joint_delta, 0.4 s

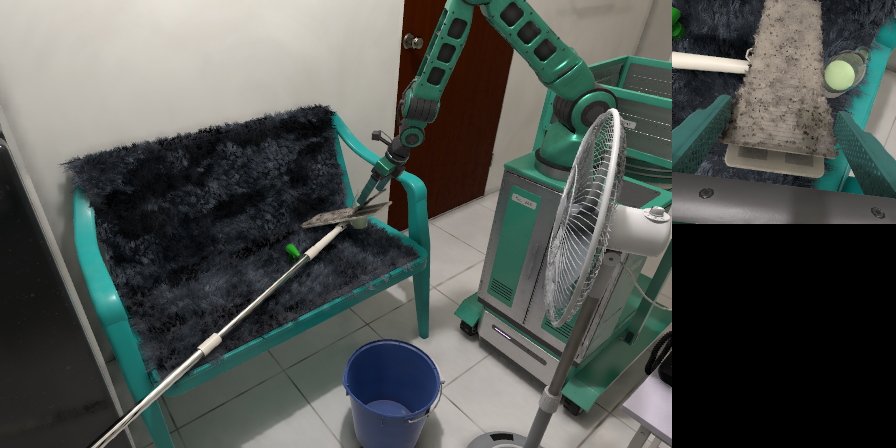R joints 37 43 -2 127 14 -13 -145, 639 -476 637, 14 -44 -89, -95 -30 0, 105. Camera 1495 494 1331, -50 -68 -53, -81 59 0

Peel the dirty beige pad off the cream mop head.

R489397497499508575465485
